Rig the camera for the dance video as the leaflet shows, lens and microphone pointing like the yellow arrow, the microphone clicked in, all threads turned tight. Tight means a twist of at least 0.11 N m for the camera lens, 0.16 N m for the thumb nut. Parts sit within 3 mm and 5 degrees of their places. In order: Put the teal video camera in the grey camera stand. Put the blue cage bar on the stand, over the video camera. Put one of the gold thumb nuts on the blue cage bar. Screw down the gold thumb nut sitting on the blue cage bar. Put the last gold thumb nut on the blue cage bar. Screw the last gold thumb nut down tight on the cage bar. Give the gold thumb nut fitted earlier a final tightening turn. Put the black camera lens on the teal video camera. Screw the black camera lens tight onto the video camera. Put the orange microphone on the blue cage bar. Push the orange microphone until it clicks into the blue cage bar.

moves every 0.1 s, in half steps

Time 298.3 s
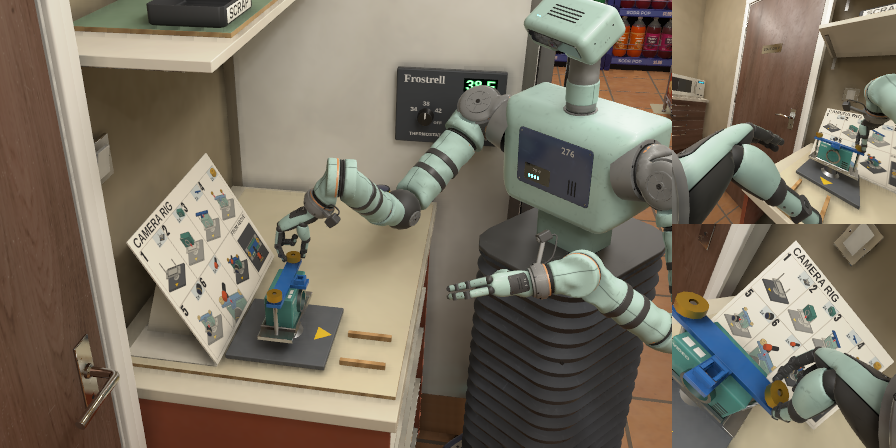C528 R475698582500600501402500520010t503524605i521556605m506537560e534695628 L558692543427545552566525571081t513510603i518411604m503411605e668718534

Rt512507498i493495498
Rt511508498i493493498
Rt509509498
Rt505500500i497501500
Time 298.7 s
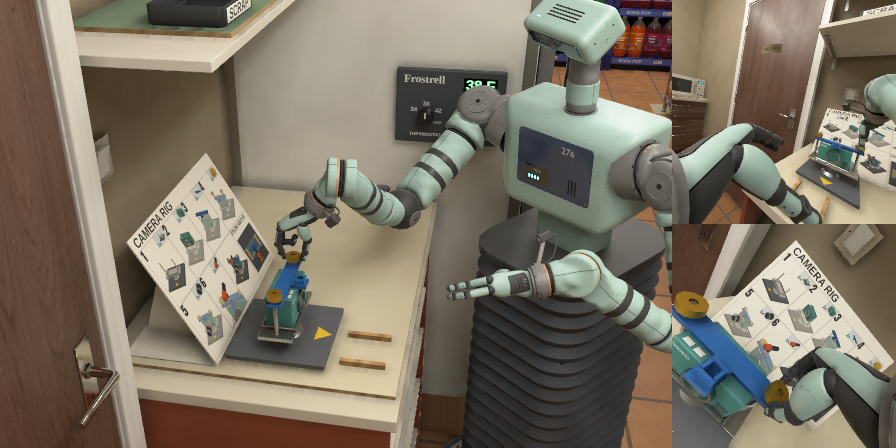C528 R475698582500600501402500520014t512521605i512558605m506537560e534695628 L558692543427545552566525571081t513510603i518411604m503411605e668718534

Rt503497499i499504500
Rt501496500i500505500
R502498501t495497500i504503500
Rt488501500i511499500
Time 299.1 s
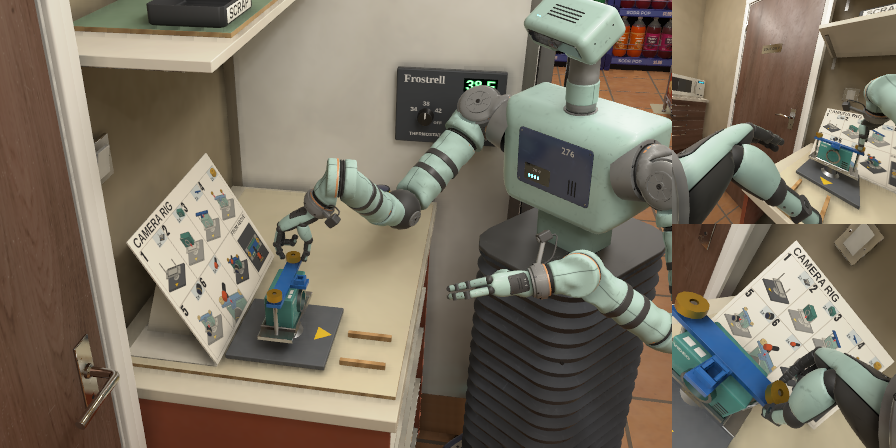C528 R476698582500600501402500520020t512518605i514563605m506537560e534695628 L558692543427545552566525571081t513510603i518411604m503411605e668718534

Rt484506500i516494500
Rt486508499i514493500
Rt493509500i506492500
Rt501510500i498491499
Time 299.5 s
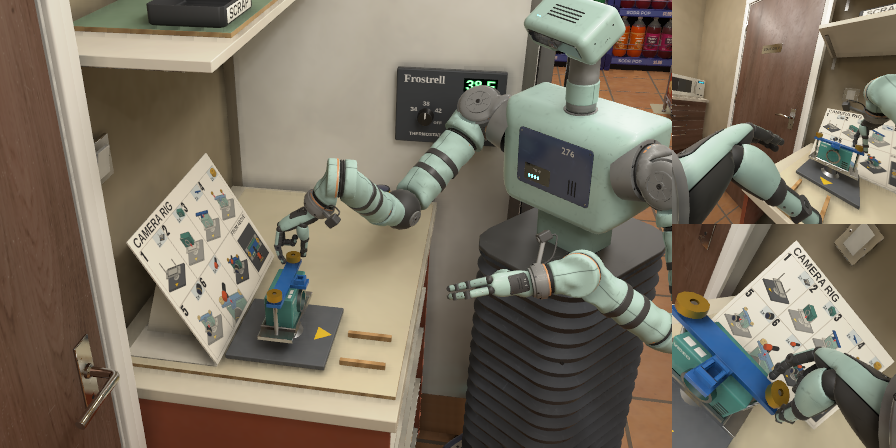C528 R476698582500600501402500520008t497526604i529555605m506537560e534695628 L558692543427545552566525571081t513510603i518411604m503411605e668718534

Rt506510500i494490498
Rt508507500
Rt508506500i496494499
Rt508505499i495495498
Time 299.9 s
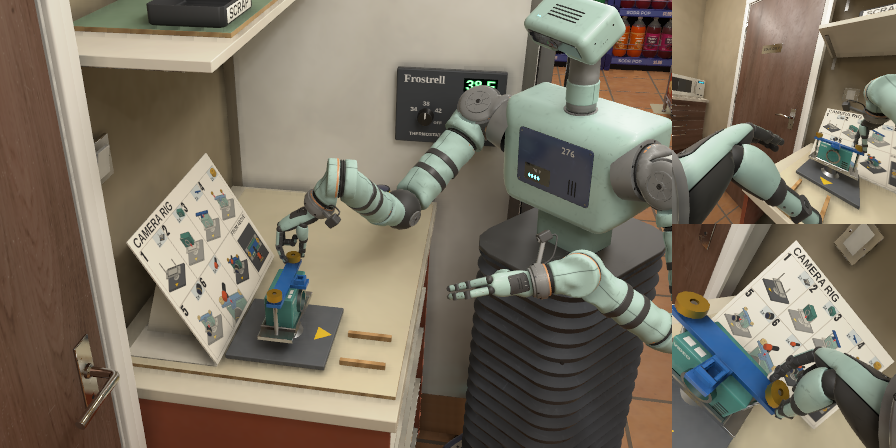C528 R476698582500600501402500520005t499527605i526553606m506537560e534695628 L558692543427545552566525571081t513510603i518411604m503411605e668718534

Rt509504499i494495498
Rt511504499i493496498
Rt512505499i493496498
Rt512506498i492495498
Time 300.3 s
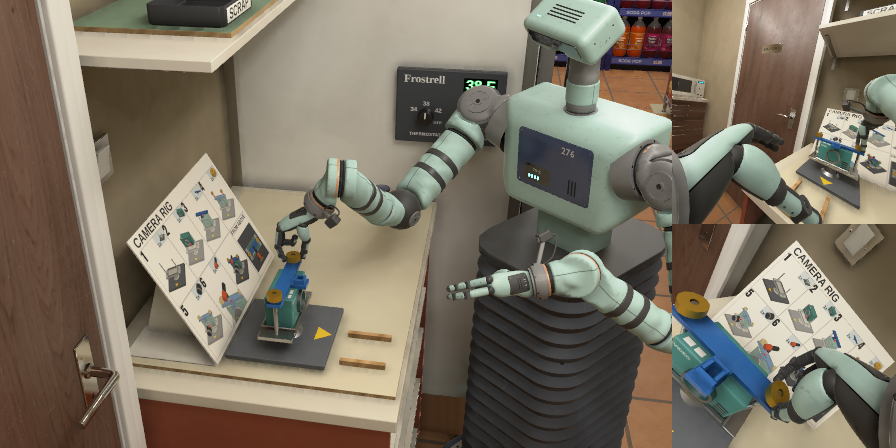C528 R475698582500600501402500520011t505523605i520557606m506537560e534695628 L558692543427545552566525571081t513510603i518411604m503411605e668718534

Rt512507498i493494498
hold
Rt506500500i497500500
Rt503498500i498503500
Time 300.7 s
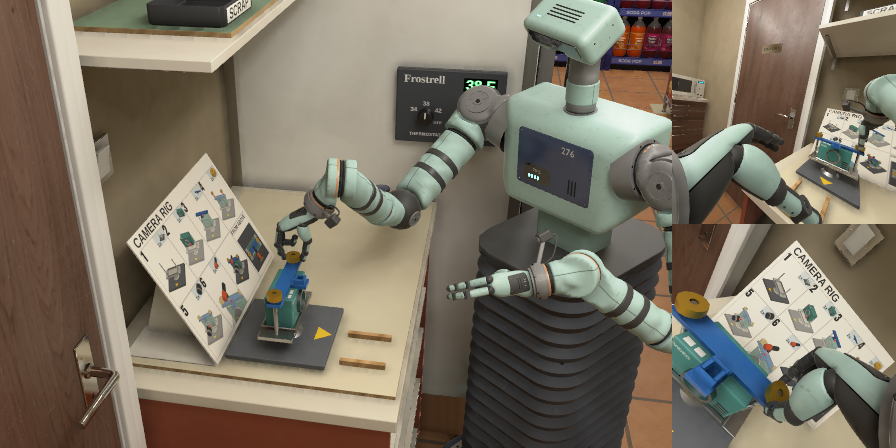C528 R475698582500600501402500520014t513521605i513559606m506537560e534695628 L558692543427545552566525571081t513510603i518411604m503411605e668718534

Rt502496500i498504500
Rt498497500i502503500
Rt491499500i509501500
Rt485504500i515496500
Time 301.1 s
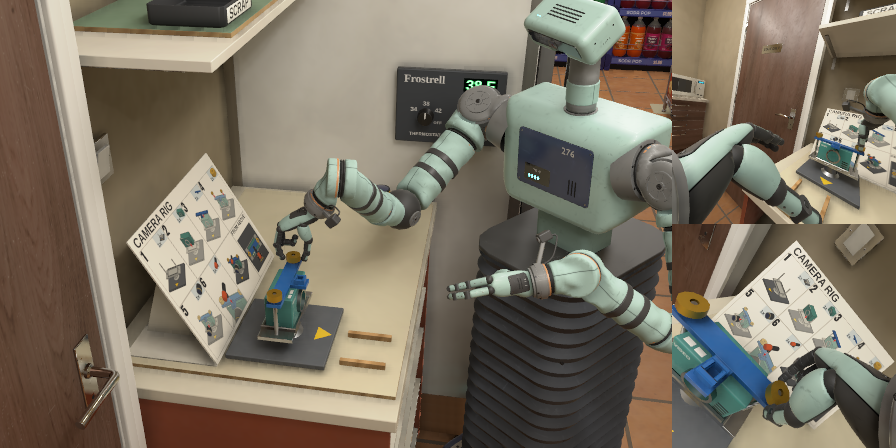C528 R476698582500600501402500520019t509518605i517562606m506537560e534695628 L558692543427545552566525571081t513510603i518411604m503411605e668718534

Rt484507499i515493499
Rt490509499i509492499
Rt498509499i501492499
Rt505510500i496491499
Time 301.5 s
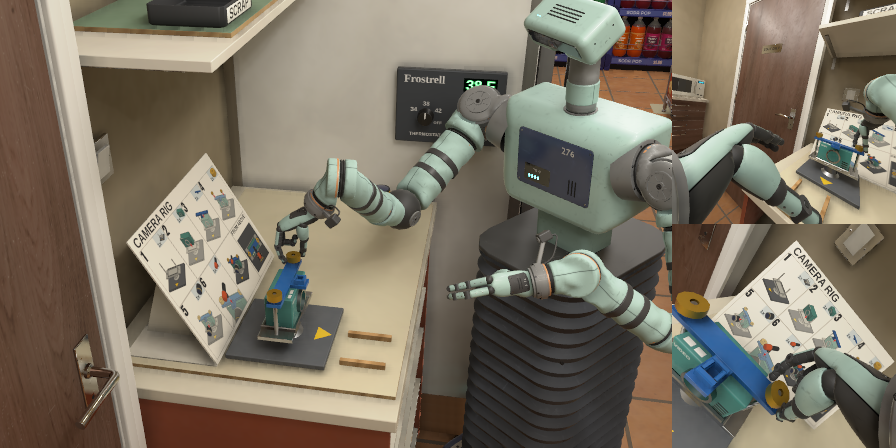C528 R476698582500600501402500520006t497527604i528553605m506537560e534695628 L558692543427545552566525571081t513510603i518411604m503411605e668718534

Rt507509500i494491499
Rt508506500i496494499
Rt508505500i495495499
R501498503t509504499i495496498
Rt510504499i493496498
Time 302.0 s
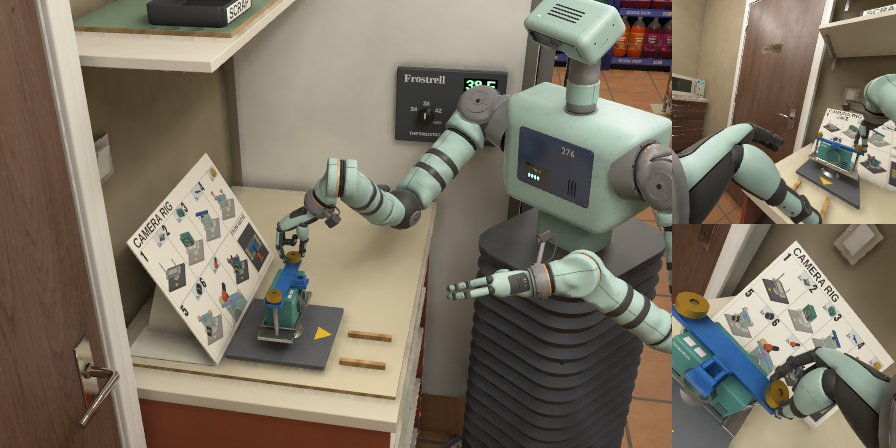C528 R476698582500600501402500520006t500527605i525554606m506537560e534695628 L558692543427545552566525571081t513510603i518411604m503411605e668718534

Rt511504499i492496498
Rt512505498i492495498
Rt512507498i493494498
Rt511508498i495493498
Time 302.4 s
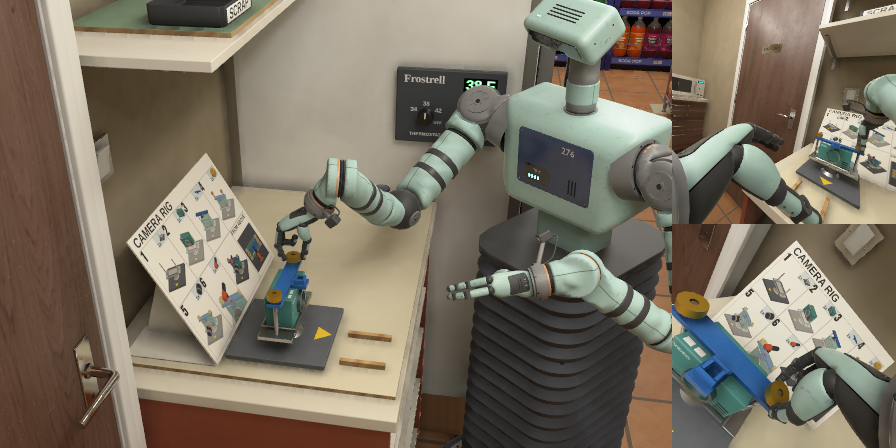C528 R475698582500600501402500520013t508522605i516558606m506537560e534695628 L558692543427545552566525571081t513510603i518411604m503411605e668718534

hold
Rt504499500i497502500
Rt502496500i498504500
Rt500496500i500504500
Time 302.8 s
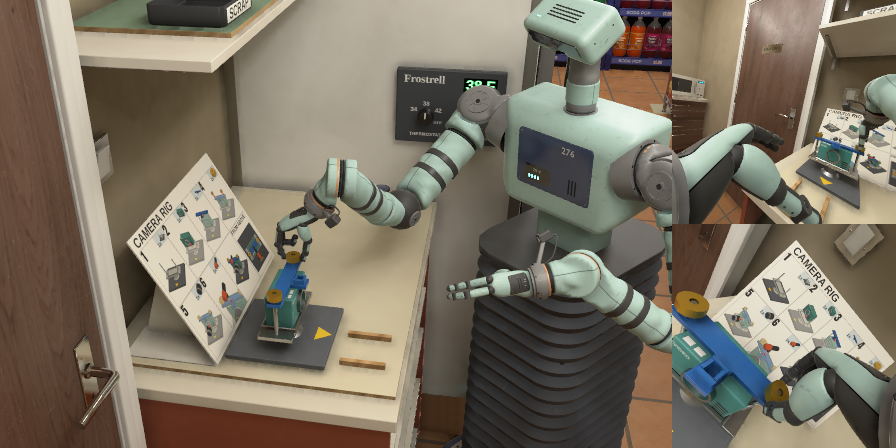C528 R476698582500600501402500520016t514520605i512560605m506537560e534695628 L558692543427545552566525571081t513510603i518411604m503411605e668718534

Rt494498500i506502500
Rt487502500i513498500
Rt484506500i516494500
Rt487508499i512492499
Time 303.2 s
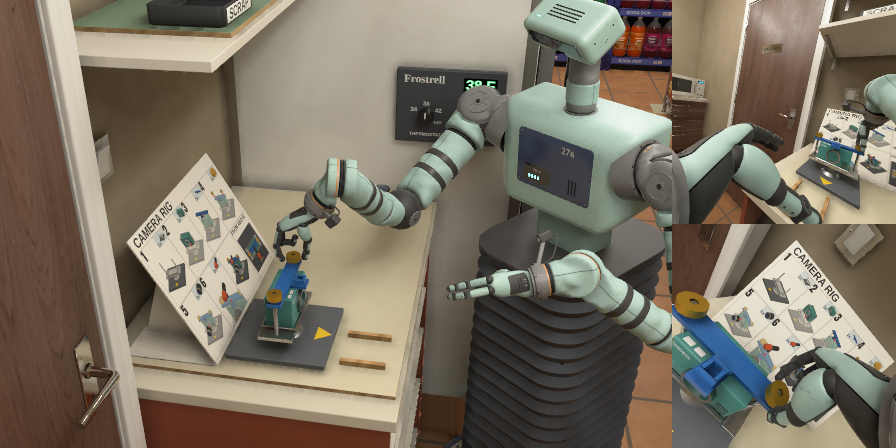C528 R476698582500600501402500520016t503520605i523560606m506537560e534695628 L558692543427545552566525571081t513510603i518411604m503411605e668718534

Rt495509499i504492499
Rt503510500i498491499
Rt507510500i494491499
Rt508506500
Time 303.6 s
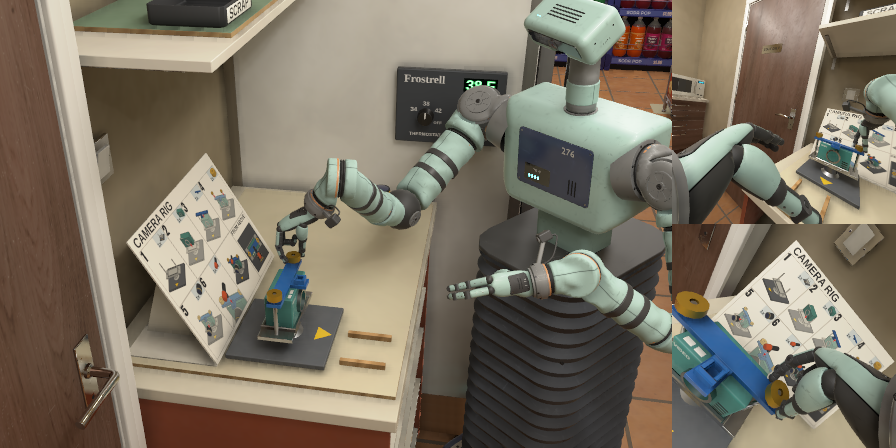C528 R476698582500600501402500520005t498527605i527552605m506537560e534695628 L558692543427545552566525571081t513510603i518411604m503411605e668718534

Ri495494499
Rt508505499i496495498
Ri495495498
Rt509505499i495495498
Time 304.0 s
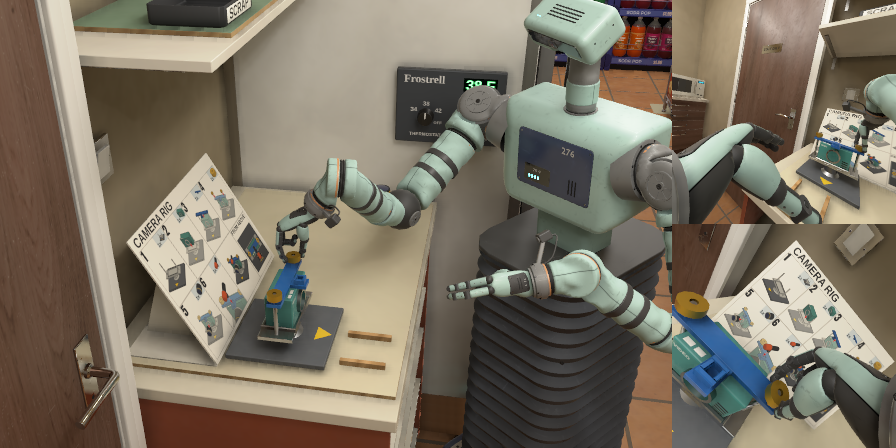C528 R476698582500600501402500520006t500526605i525554605m506537560e534695628 L558692543427545552566525571081t513510603i518411604m503411605e668718534

Rt509505499i494495498
Rt510505499i495495498
Ri495494498
Rt508507499i496494498
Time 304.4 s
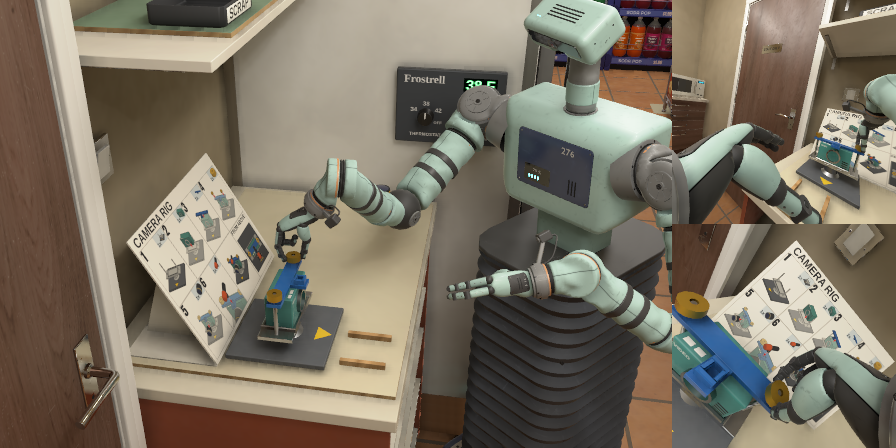C528 R475698582500600501402500520011t504523605i520557606m506537560e534695628 L558692543427545552566525571081t513510603i518411604m503411605e668718534

Rt503499500i498501500
Rt501497500i500504500
Rt499496500i501504500
Rt497498500i504502500
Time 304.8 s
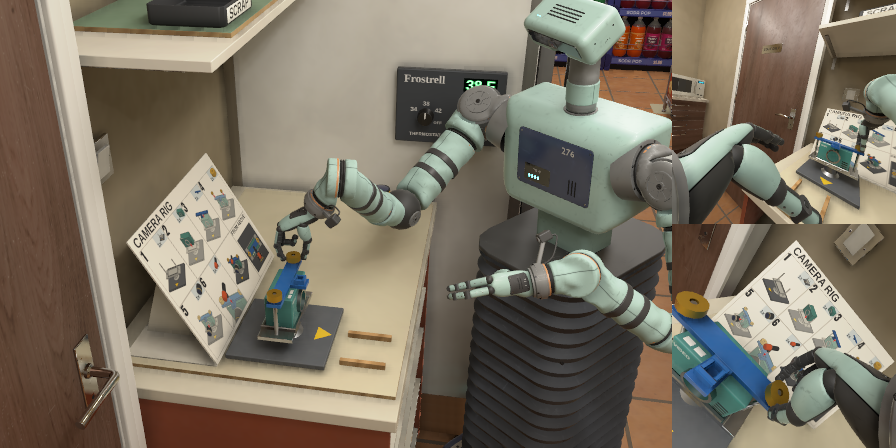C528 R476698582500600501402500520016t506520605i519560606m506537560e534695628 L558692543427545552566525571081t513510603i518411604m503411605e668718534

Rt494501500i507499500
Rt491505500i509496500
Rt492506499i508494499
Rt496507499i503494499
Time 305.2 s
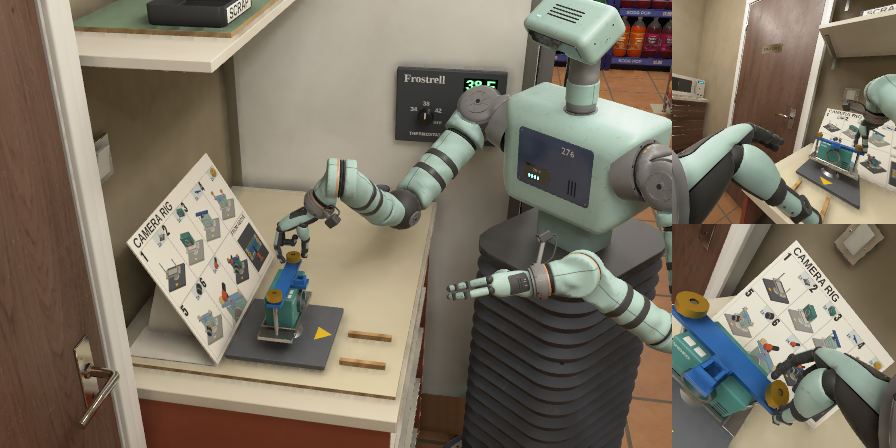C528 R476698582500600501402500520012t498522605i528558606m506537560e534695628 L558692543427545552566525571081t513510603i518411604m503411605e668718534

Rt502508500i498492499
Rt506509500i494491499
Rt508507500
hold
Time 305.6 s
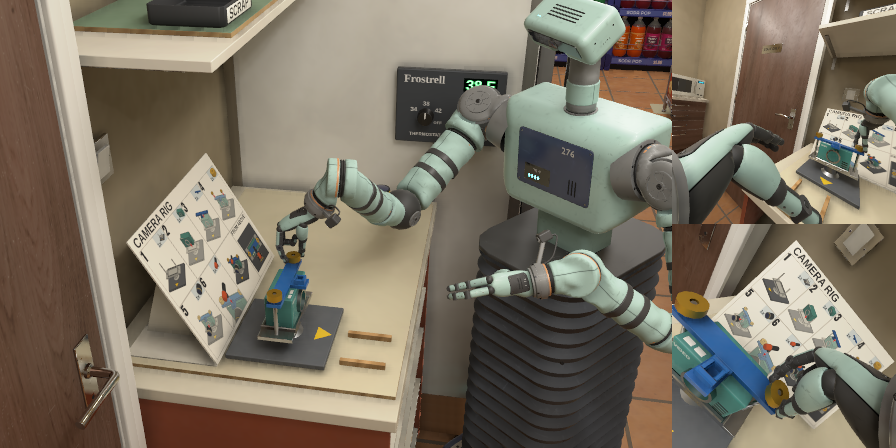C528 R476698582500600501402500520004t498528605i526552605m506537560e534695628 L558692543427545552566525571081t513510603i518411604m503411605e668718534

Rt507505500
Ri497495498
Rt507505500i496495498
Rt507505500
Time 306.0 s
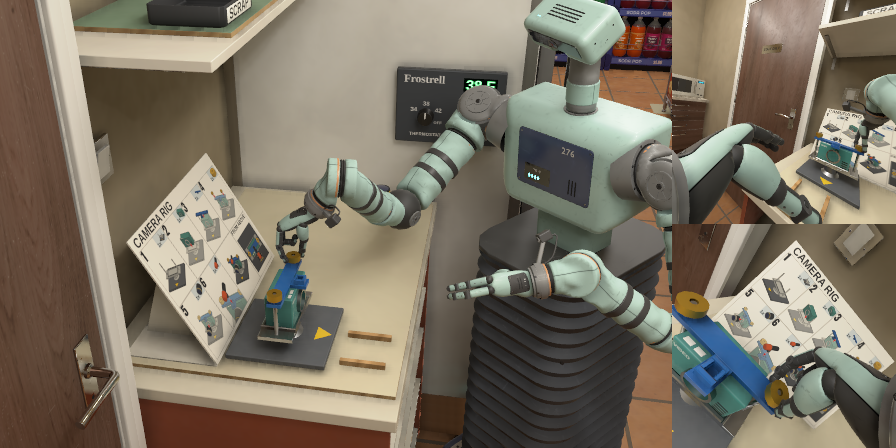C528 R476698582500600501402500520005t500527605i526552605m506537560e534695628 L558692544427545552566525571081t513510603i518411604m503411605e668718534

hold
Ri497495498
Rt507505499i497495498
Rt501500500i500501500
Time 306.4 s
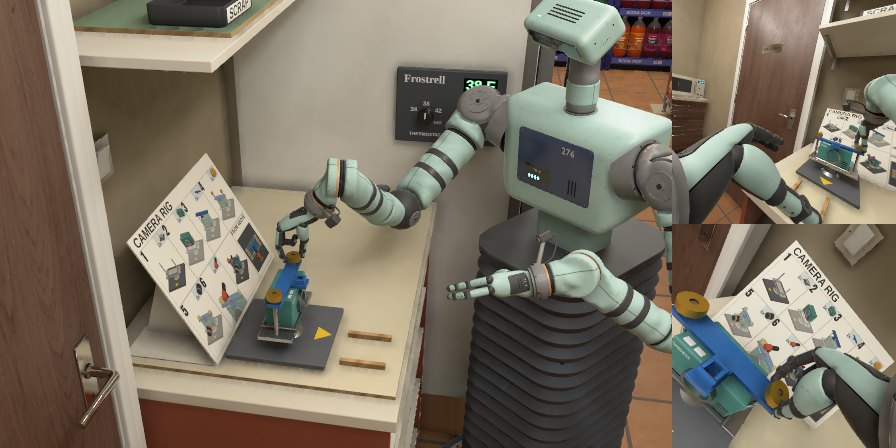C528 R476698582500600501402500520006t501527605i524554605m506537560e534695628 L558692543427545552566525571081t513510603i518411604m503411605e668718534

Rt499498500i501503500
Rt497497500i503504500
hold
Rt497499500i503501500
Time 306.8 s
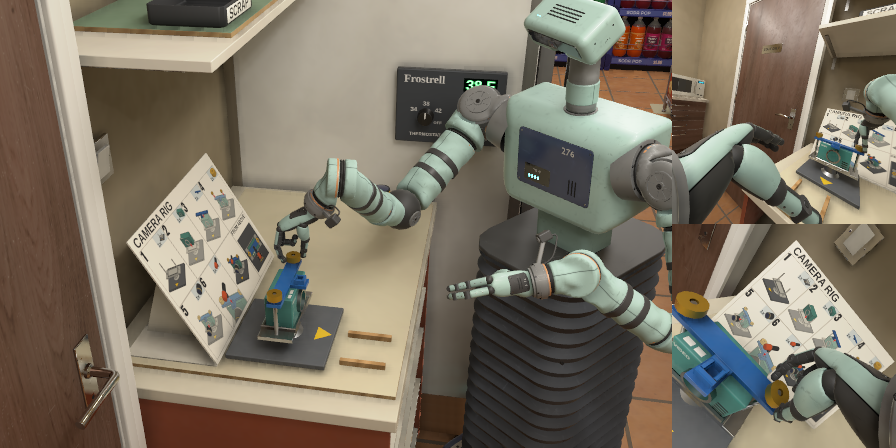C528 R476698582500600501402500520011t499524605i526557605m506537560e534695628 L558692543427545552566525571081t513510603i518411604m503411605e668718534

Rt497501500i503499500
Rt497502499i503498500
Rt499504500i501497500
Rt503505500i498495500
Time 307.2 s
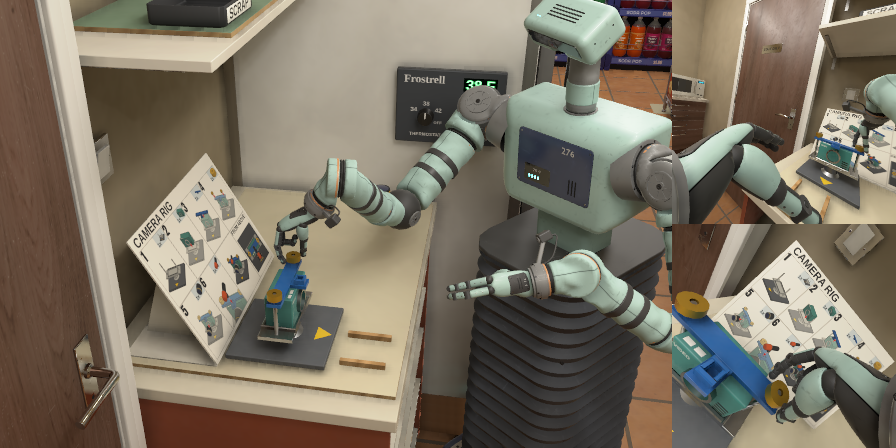C528 R476698582500600501402500520009t495525604i530556605m506537560e534695628 L558692543427545552566525571081t513510603i518411604m503411605e668718534

Rt506508500i495492499
Rt508509499i494491498
Rt508505500i496494499
Ri496495499
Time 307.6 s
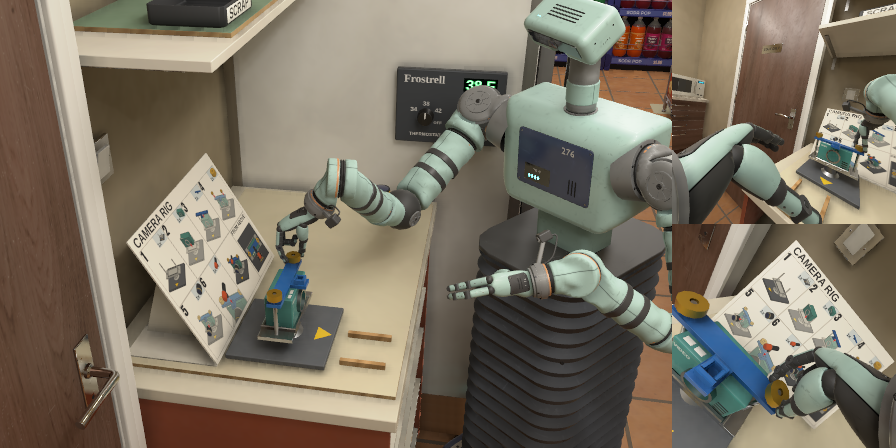C528 R476698582500600501402500520003t499528604i527552605m506537560e534695628 L558692543427545552566525571081t513510603i518411604m503411605e668718534

hold
hold
hold
hold
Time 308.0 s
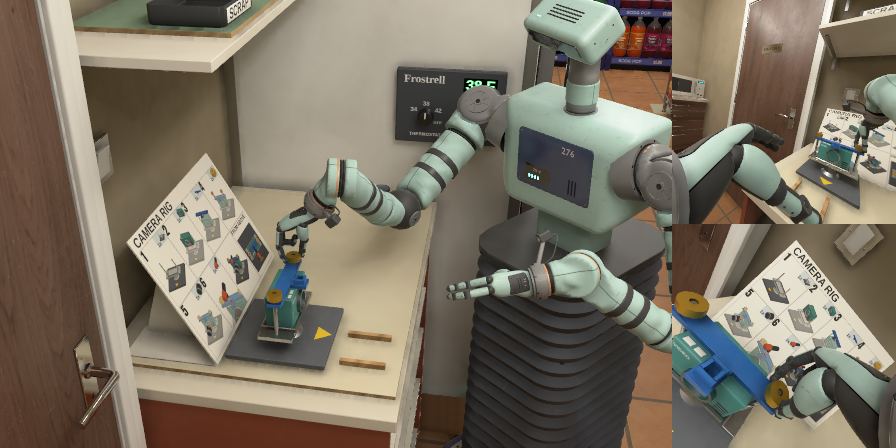C528 R476698582500600501402500520005t499527605i526553605m506537560e534695628 L558692543427545552566525571081t513510603i518411604m503411605e668718534

hold
Ri497495498
hold
Rt504506499
Rt501501500i501499499
Rt497498500i503503500
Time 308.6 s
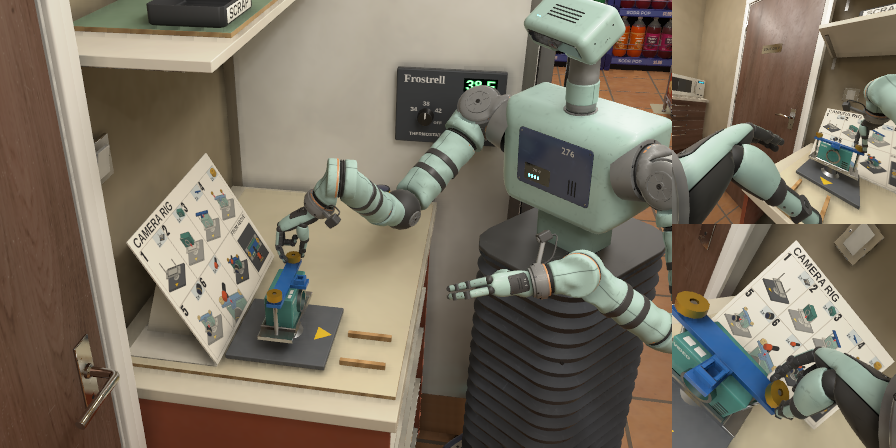C528 R476698582500600501402500520005t499527604i525553605m506537560e534695628 L558692543427545552566525571081t513510603i518411604m503411605e668718534

Rt498496500i503504500
Rt502494500i498506500
Rt509493500i492507500
Rt514493500i487506500
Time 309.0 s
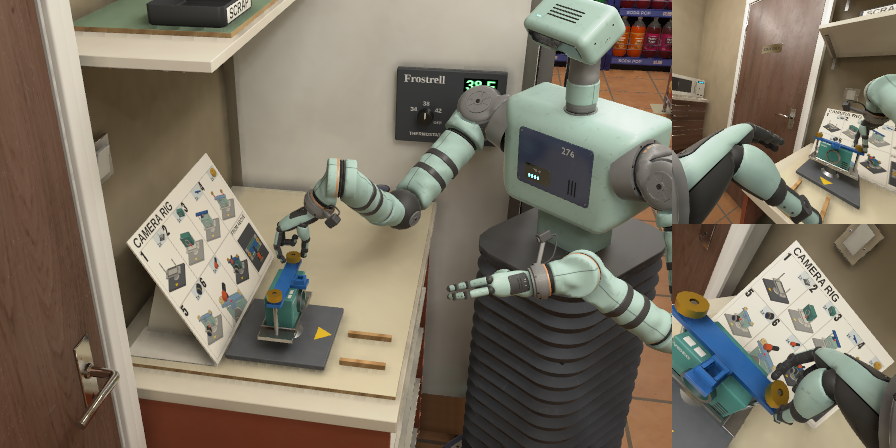C528 R476698582500600501402500520013t500522605i525559605m506537560e534695628 L558692543427545552566525571081t513510603i518411604m503411605e668718534

Rt499500500i501500500
Rt501500500i499500500m500500501
Rt505498500i496500501m499499502
Ri492502500
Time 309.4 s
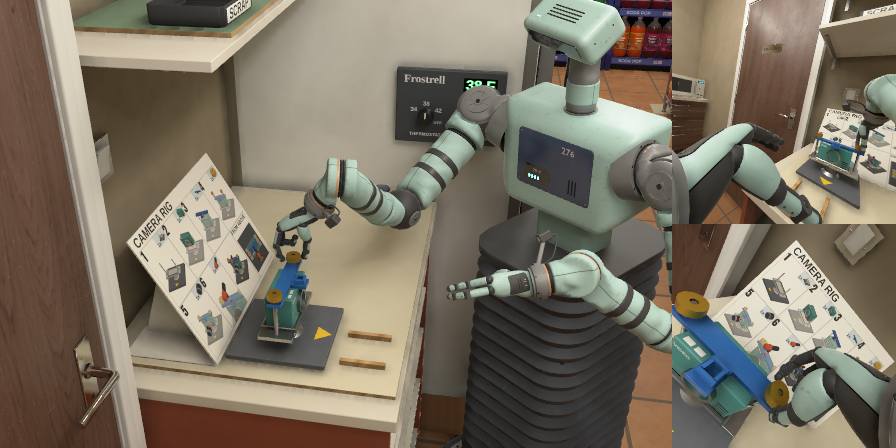C528 R476698582500600501402500520016t506520605i520561605m506537561e534695628 L558692543427545552566525571081t513510603i518411604m503411605e668718534

hold
R501492503t503496500i497502500m500500501
R501480503t501491500i498507500
R502470501t501491500i499508500e493484492
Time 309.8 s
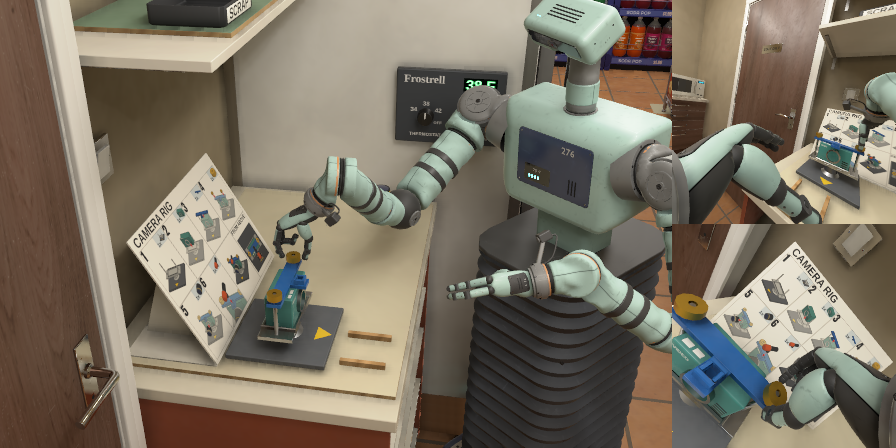C528 R475696582500600501402500520023t512515605i514564606m505536562e534694627 L558692543427545552566525571081t513510603i518411604m503411605e668718534

R502470501
R501476503
hold
hold
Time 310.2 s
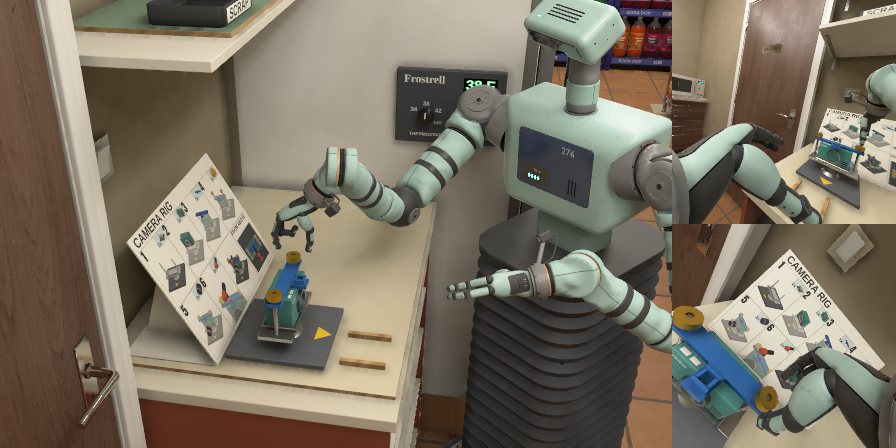C528 R476692582500600501402500520032t513508605i513570605m505536562e534692626 L558692543427545552566525571081t513510603i518411604m503411605e668718534

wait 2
Rt500497500i500504500m500500505
Rt500491500i502510500m499505521
Rt500485500i504516500m498525538
Rt500484499i504515499m498544537
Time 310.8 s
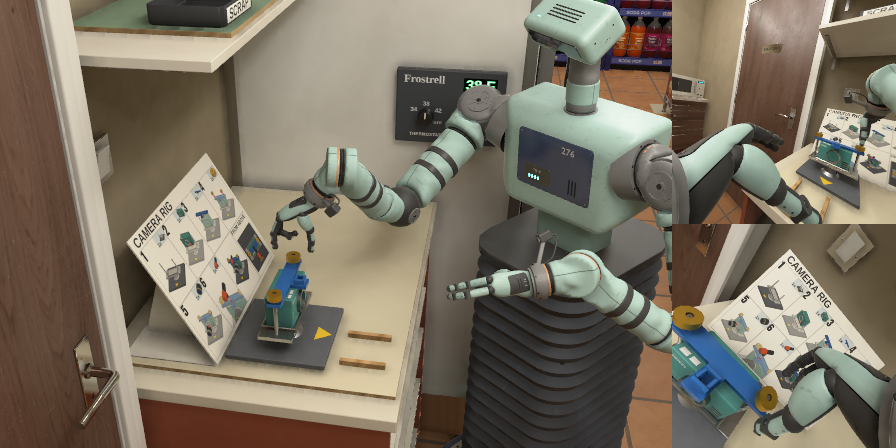C528 R476692582500600501402500520046t513501605i515580606m504540583e534692626 L558692543427545552566525571081t513510603i518411604m503411605e668718534

Rt500489498m498544522
Rm501533507
Rm501517500
hold
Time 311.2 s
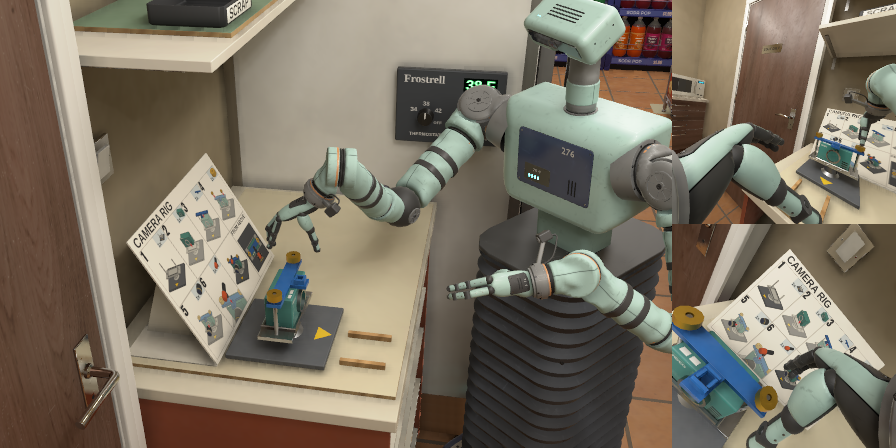C528 R476692582500600501402500520080t513490603i517588605m503586606e534692626 L558692543427545552566525571081t513510603i518411604m503411605e668718534

hold
hold
Rm500501500
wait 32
R501498503500480500500t500508501i501496501m500496500
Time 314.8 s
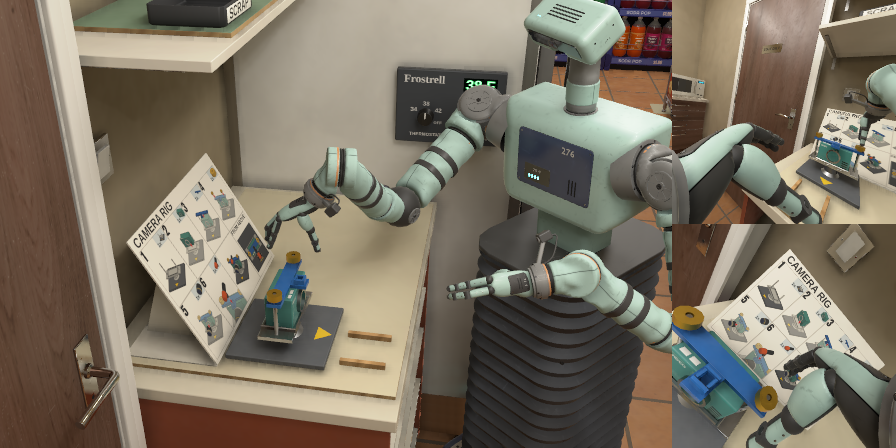C528 R476692582500600501402500518080t513490603i517588605m503589605e534692626 L558692543427544552566525571081t513510603i518411604m503411605e668718534

R501500503500460500500t500514501i501491500m500491500
R503502504498450499500t500516501i500489500m500488500
R503502504498446499500t500514500i500492499m500488500e472506555
R500502504498444499500t500506500i500491499m500488500
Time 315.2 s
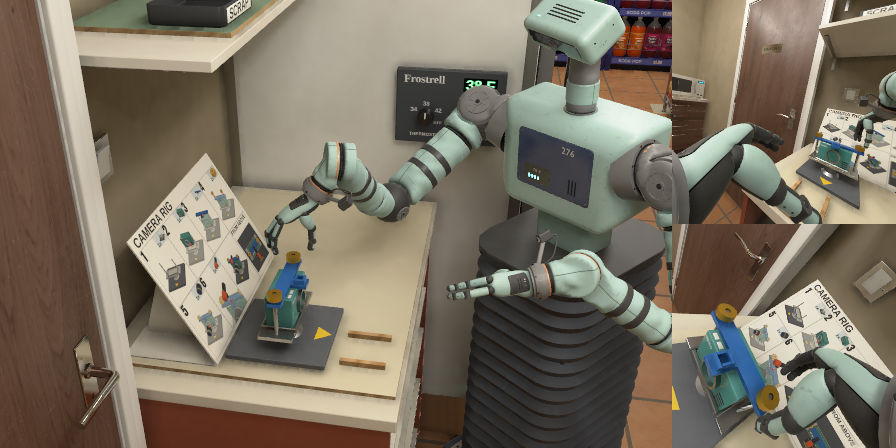C528 R476693582500600501402500479057t513507604i518576605m504577605e529695636 L558692544427544552566525571081t513510603i518411604m503411605e668718534

R501502503498442499500t500507500i500495500m500488500
R501502503500440500500i500494500m500495500
R502502501500440500500i500495500m500495500
R502500501499442497500t500504500i500497500m500501500
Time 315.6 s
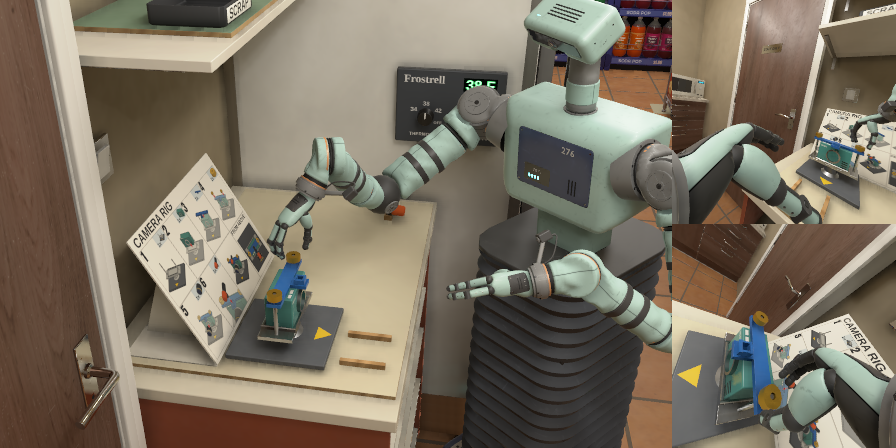C528 R476694582499600501421500438044t513512604i518568605m504568605e524694646 L558692544427545552566525571081t513510603i518411604m503411605e669718534

R501500503499442497500t500501500i500498500m500498500
R501502503498442499500t500503500i500498500
R501502503498444499500t500499500i500499500
R501502503498444499500
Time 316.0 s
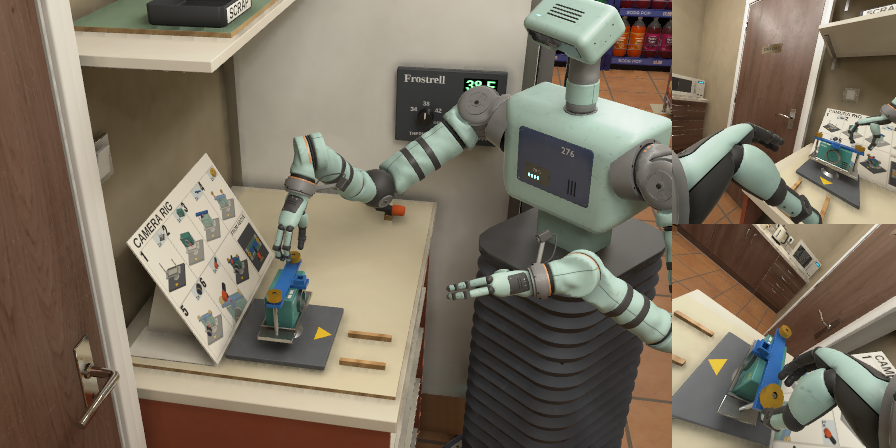C528 R476695582500600500455500411041t513513604i518567605m504567605e522693650 L558692544427545552566525571081t513510603i518411604m503411605e668718534

R501500503498442499500
R502500501500442500500
R502502501500442500500
R502502501500442500500e491474476
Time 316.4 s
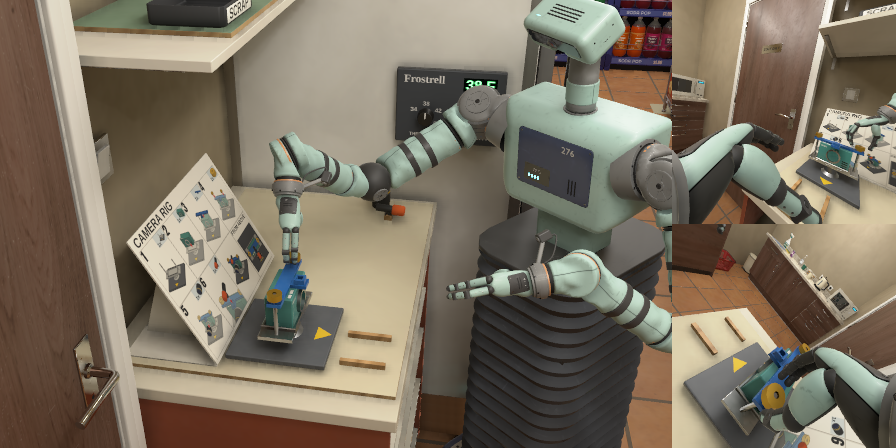C528 R475696582500600500499500400042t513512604i518567605m504567605e519688650 L558692544427545552566525571081t513510603i518411604m503411605e668718534

R501502503499442502500
R502500501499442502500
R502500501500444500500
R504500502500446500500
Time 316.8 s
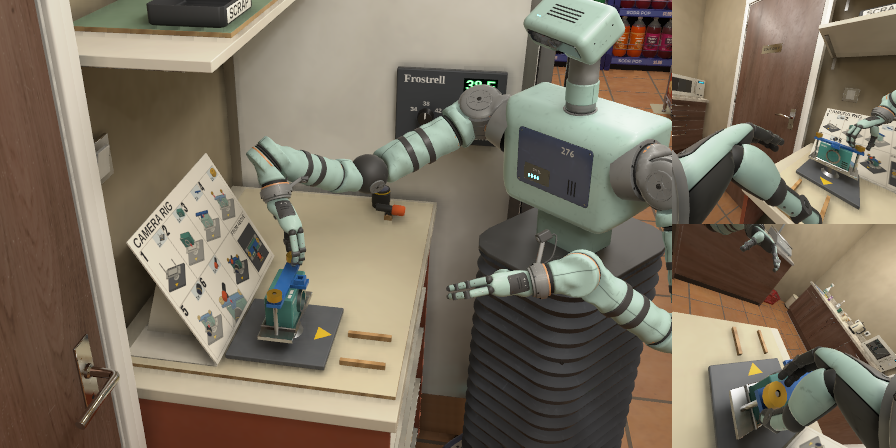C528 R475697582500600499542499409042t513512604i518567605m504567605e517680644 L558692544427545552566525571081t513510603i518411604m503411605e668718534

R504500502500450500500
R504500502500460500500
R504498502500474500500
R504496502502486501500
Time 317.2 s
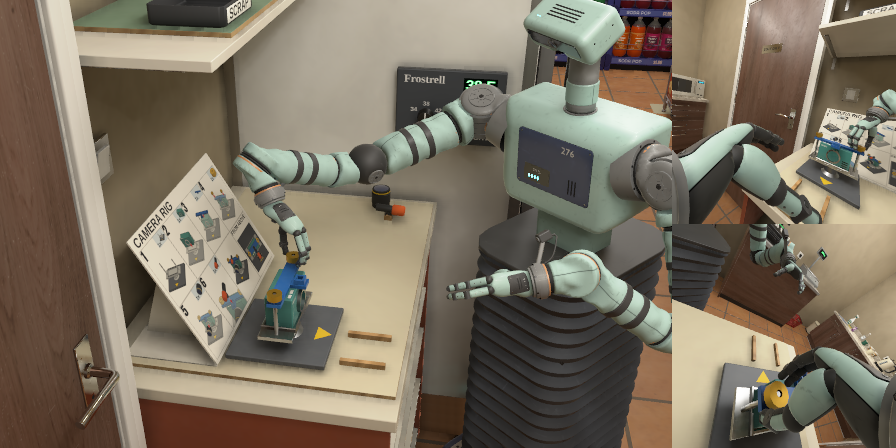C528 R476698582501600499565499424042t513512604i518567605m504567605e516671638 L558692543427545552566525571081t513510603i518411604m503411605e668718534

hold
hold
hold
R501498503t500505500i500495500m500494500
Rt500511500i500489500m500489500
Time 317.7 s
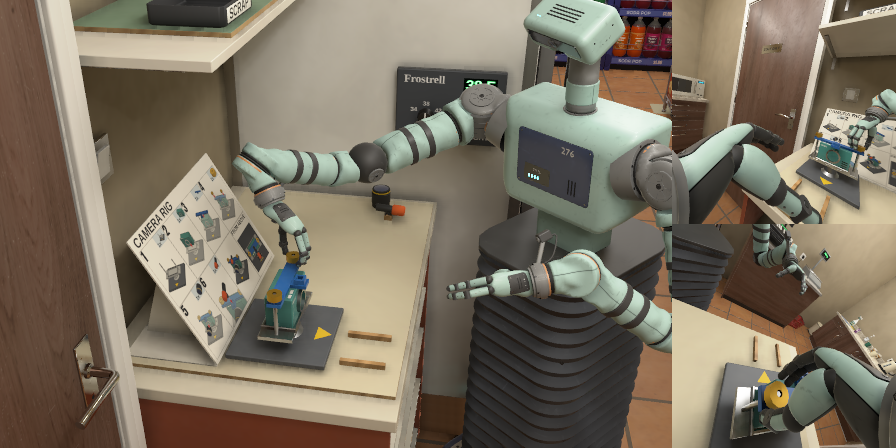C528 R475698582501600500565500424041t513513604i518566605m504566605e516670638 L558692544427545552566525571081t513510603i518411604m503411605e668718534

Rt500512500i500488500m500488500
R504496502499502502500t500503500i500497500m500498500
Rt500506499i500497499m500499499
R503498504500504500500t501515495i500492497m500498498
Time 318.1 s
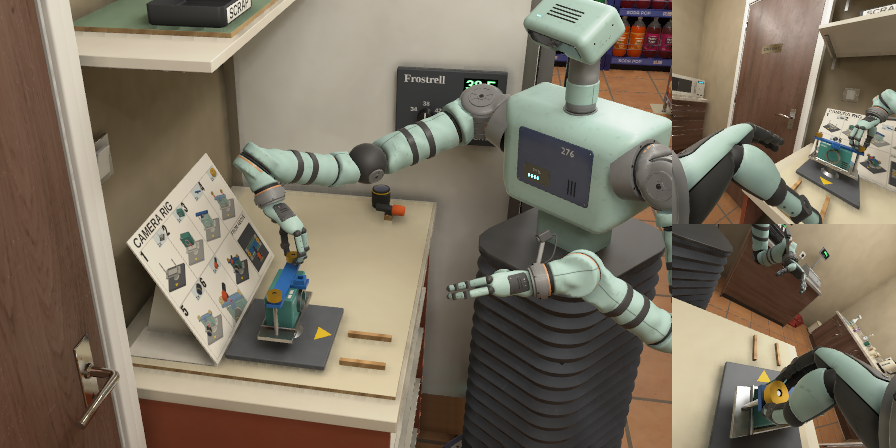C528 R475698582500600500565500424026t513519605i518558605m504558605e516671638 L558692544427545552566525571081t513510603i518411604m503411605e668718534

R504498502500516500500t502523493i499486496m500494498
R504496502500530500500t502521493m500494498
R504496502498538499500t502523492i499484495m500492498
R503496499498536499500t503524491
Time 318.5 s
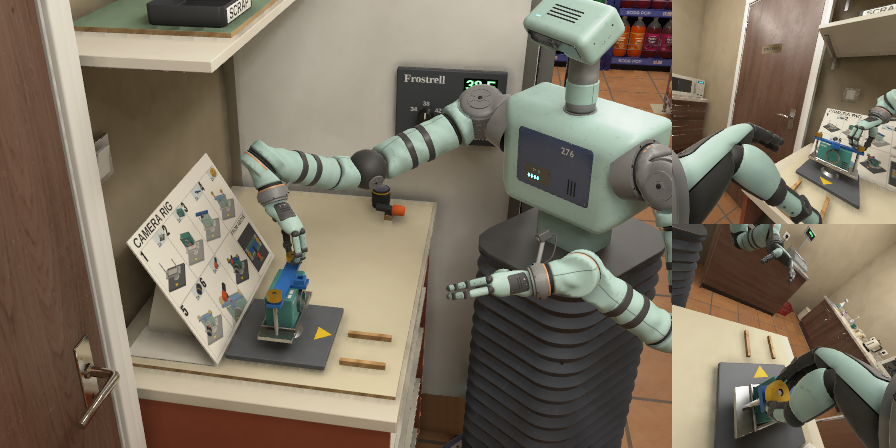C528 R475698582500600500548500412022t513522604i518557605m503557604e516678643 L558692544427545552566525571081t513510603i518411604m503411605e668718534

R503496499500522500500t503525491i499483494m500491497
R502496501500508500500
hold
hold
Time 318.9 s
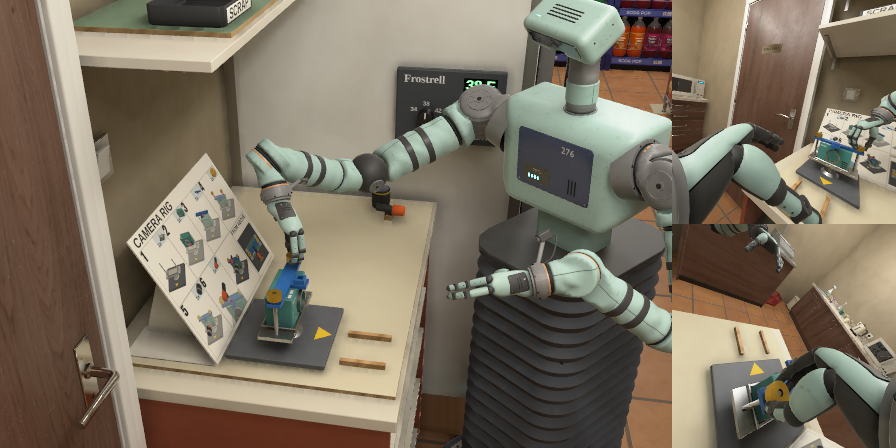C528 R475698582500600499539499408021t513522604i517556605m503556605e517680644 L558692544427545552566525571081t513510603i518411604m503411605e668718534

R502496501500520500500e508518502
R502496501500542500500
R502496501500550500500
R502496501500546500500
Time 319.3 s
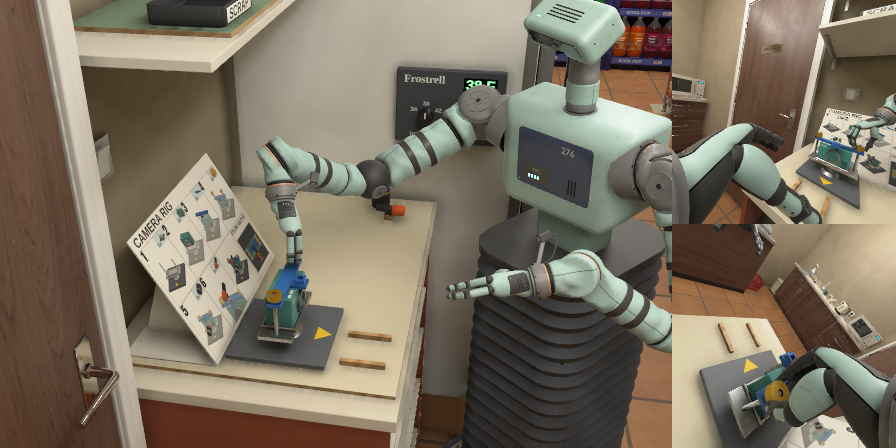C528 R476698582500600500515500401021t513522604i517556605m503556605e519686647 L558692544427545552566525571081t513510603i518411604m503411605e668718534

R502496501500528500500
hold
hold
R502496501500520500500
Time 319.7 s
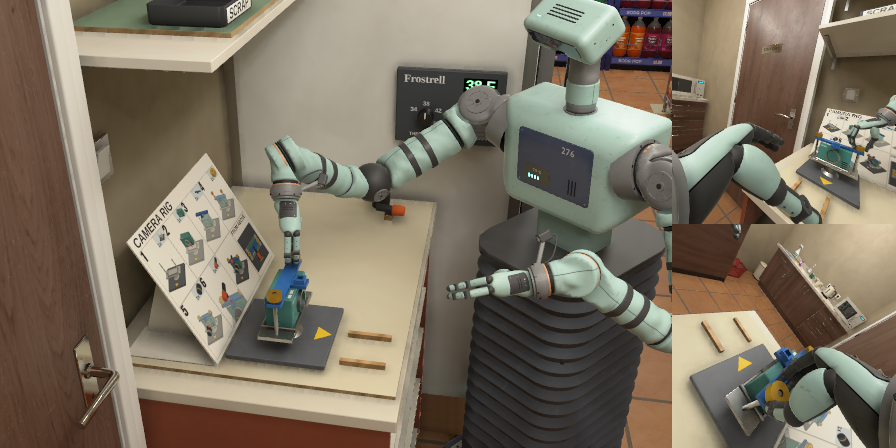C528 R476698582500600500502500400021t513522604i517556605m503556605e519688649 L558692544427545552566525571081t513510603i518411604m503411605e668718534

R502496501500542500500
R502496501500550500500
R501496503500546500500e512520503
R501496503500528500500
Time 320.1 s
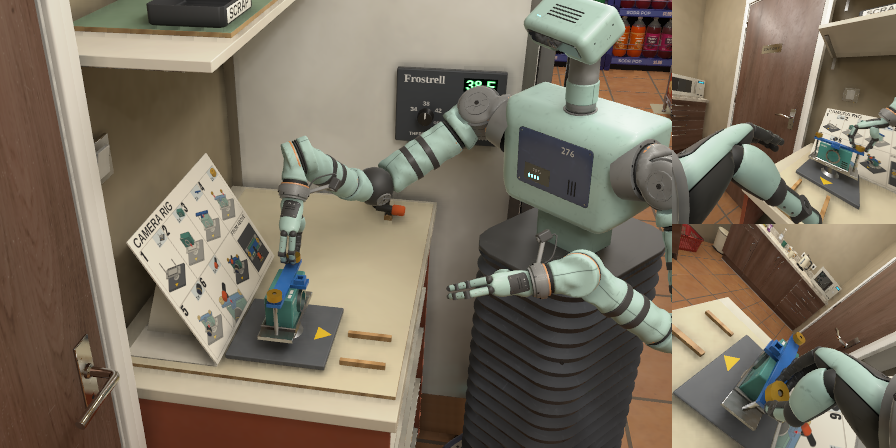C528 R476698582500600500469500405021t513522604i517556605m503556605e521692651 L558692544427545552566525571081t513510603i518411604m503411605e668718534

hold
Rt502523492i500485496
Rt502525491i500484495
R501496503500504500500
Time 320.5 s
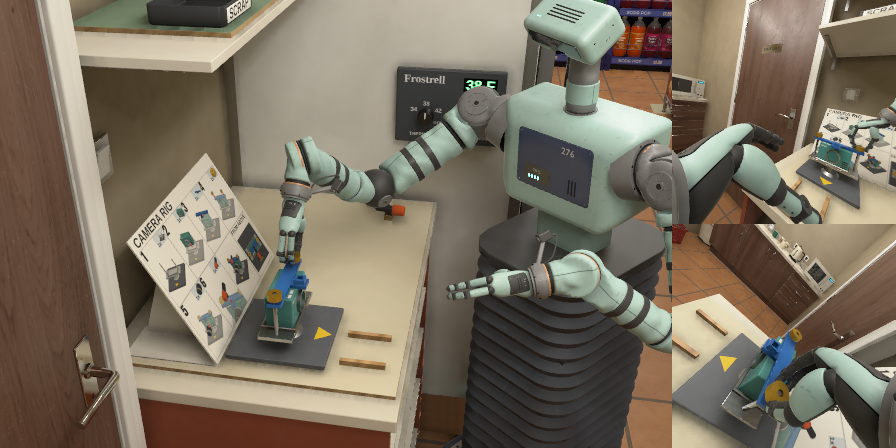C528 R476698582500600500465500406021t512522604i518556605m503556605e522693651 L558692544427545552566525571081t513510603i518411604m503411605e668718534

R502496501500522500500t502522492i499486495
R502496501500540500500t501519494i499488496m501493498
R501496503500548500500t502518495i499489497m501494498
R501496503499546502500t503518495
